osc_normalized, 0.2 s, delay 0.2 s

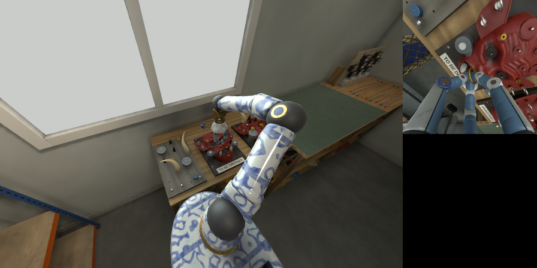R 415 -235 998, -15 2 -99, 45 -89 -8, 0, tips 0 -6 147, 5 3 148, -6 4 148. Base. Camera 10 111 1612, 60 -34 -72, -49 -87 0

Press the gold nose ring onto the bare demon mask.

[0.010, -0.042, -0.018, 0.004, 0.006, -0.003, 1.00, 0.000, 0.000, 0.000, 0.000, 0.000, 0.000, 0.000, 0.000, 0.000, 0.000, 0.000, 0.000]
